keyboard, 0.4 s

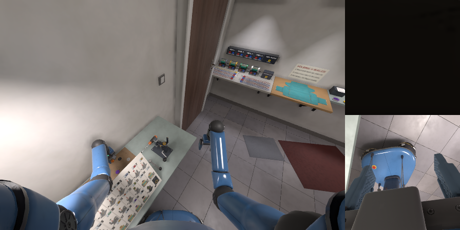R 235 729 391, 0 100 0, 100 0 -2, 94. L -471 908 382, 0 100 0, 59 0 81, 27. Base. Camera 962, 0 73 69, 100 0 0

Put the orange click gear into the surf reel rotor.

L> a1 f3 w1
